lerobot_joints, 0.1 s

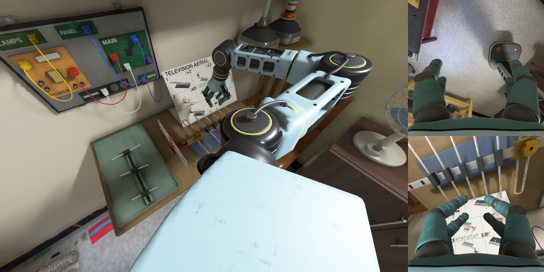R joints 81 127 -86 116 89 -75 -54, 254 -580 996, 15 -11 -98, 72 69 3, 27, tips 19 -21 131, 19 22 131, -19 22 131, -19 -22 131. L joints -67 77 94 122 100 -115 110, 304 439 1112, 0 0 -100, 0 -100 0, 112, tips 19 66 131, 19 -66 131, -19 -66 131, -19 66 131. Torso joints 725. Base. Head -66 52. Camera 81 -69 1418, 25 -56 -79, -91 -41 0
{"right_j1.pos": 81.0, "right_j2.pos": 127.2, "right_j3.pos": -85.7, "right_j4.pos": 116.2, "right_j5.pos": 89.0, "right_j6.pos": -75.5, "right_j7.pos": -53.8, "right_grip.pos": 24, "right_thumb_x.pos": 19.0, "right_thumb_y.pos": -21.2, "right_thumb_z.pos": 131.2, "right_index_x.pos": 18.6, "right_index_y.pos": 22.0, "right_index_z.pos": 131.3, "right_middle_x.pos": -18.6, "right_middle_y.pos": 22.1, "right_middle_z.pos": 130.7, "right_ring_x.pos": -18.6, "right_ring_y.pos": -21.9, "right_ring_z.pos": 130.8, "left_j1.pos": -67.3, "left_j2.pos": 76.7, "left_j3.pos": 93.9, "left_j4.pos": 121.8, "left_j5.pos": 99.9, "left_j6.pos": -114.7, "left_j7.pos": 110.5, "left_grip.pos": 100, "left_thumb_x.pos": 18.6, "left_thumb_y.pos": 66.0, "left_thumb_z.pos": 131.1, "left_index_x.pos": 18.6, "left_index_y.pos": -66.1, "left_index_z.pos": 131.0, "left_middle_x.pos": -18.6, "left_middle_y.pos": -66.1, "left_middle_z.pos": 131.0, "left_ring_x.pos": -18.6, "left_ring_y.pos": 66.1, "left_ring_z.pos": 131.1, "t1.pos": 724.7, "forward.pos": 0.0, "left.pos": 0.0, "turn_left.pos": 0.0, "pan.pos": -66.1, "tilt.pos": 51.9}

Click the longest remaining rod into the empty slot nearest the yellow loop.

{"right_j1.pos": 79.0, "right_j2.pos": 114.4, "right_j3.pos": -78.9, "right_j4.pos": 119.3, "right_j5.pos": 87.2, "right_j6.pos": -83.4, "right_j7.pos": -24.6, "right_grip.pos": 24, "right_thumb_x.pos": 19.0, "right_thumb_y.pos": -21.1, "right_thumb_z.pos": 131.2, "right_index_x.pos": 18.6, "right_index_y.pos": 21.7, "right_index_z.pos": 130.8, "right_middle_x.pos": -18.6, "right_middle_y.pos": 22.0, "right_middle_z.pos": 130.7, "right_ring_x.pos": -18.6, "right_ring_y.pos": -21.8, "right_ring_z.pos": 130.9, "left_j1.pos": -67.3, "left_j2.pos": 76.7, "left_j3.pos": 93.8, "left_j4.pos": 121.8, "left_j5.pos": 99.9, "left_j6.pos": -114.7, "left_j7.pos": 110.4, "left_grip.pos": 100, "left_thumb_x.pos": 18.6, "left_thumb_y.pos": 66.0, "left_thumb_z.pos": 131.1, "left_index_x.pos": 18.6, "left_index_y.pos": -66.1, "left_index_z.pos": 131.0, "left_middle_x.pos": -18.6, "left_middle_y.pos": -66.1, "left_middle_z.pos": 131.0, "left_ring_x.pos": -18.6, "left_ring_y.pos": 66.1, "left_ring_z.pos": 131.1, "t1.pos": 724.9, "forward.pos": 0.1, "left.pos": 0.1, "turn_left.pos": 0.0, "pan.pos": -66.0, "tilt.pos": 52.0}
